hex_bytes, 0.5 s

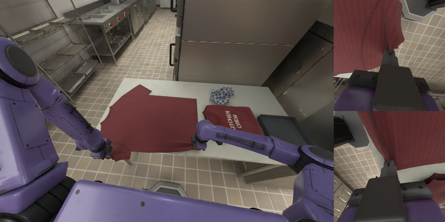R 178 661 241, 0 100 -2, 11 2 99, 4. L -328 653 195, 0 100 -1, -10 -1 -99, 4. Base. Head 8 52. Camera 686, 0 79 62, 100 0 0

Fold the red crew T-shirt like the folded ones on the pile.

8008917689627F87FFF5880766754C75F80D817F58800800800800800
